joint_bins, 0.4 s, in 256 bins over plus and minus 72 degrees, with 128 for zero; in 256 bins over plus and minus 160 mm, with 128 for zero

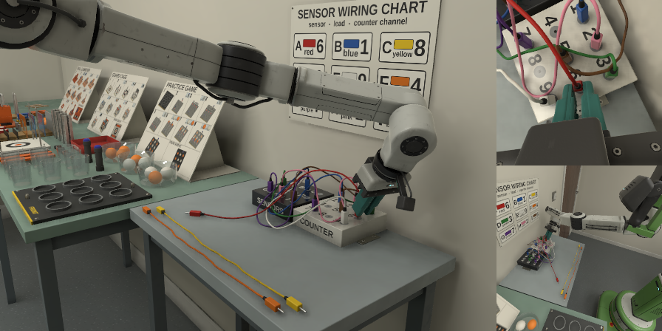R joints -8 74 90 43 -49 -94 -118, 951 -71 71, 9 54 -84, 98 -17 0, 11. Torso joints 483. Base. Camera 289 -680 418, 50 82 -28, 85 -52 0

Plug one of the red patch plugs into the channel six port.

128 127 128 128 129 128 128 0 128 128 128 128
